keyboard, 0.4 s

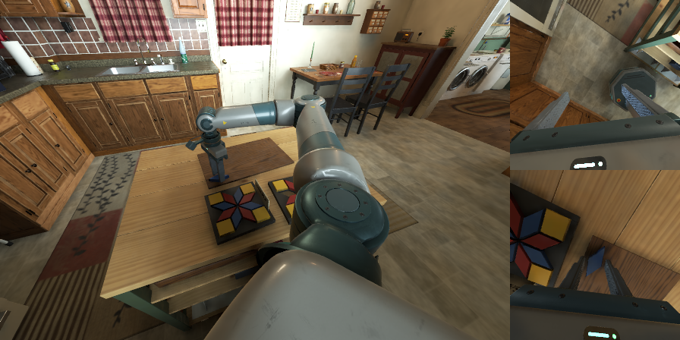R -160 509 548, 0 100 0, -64 0 77, 49. L -505 287 -289, 0 100 0, 52 0 85, 128. Base. Head -59 41. Camera 545, 0 66 75, 100 0 0

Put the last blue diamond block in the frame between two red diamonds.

R> d1 r5 x24
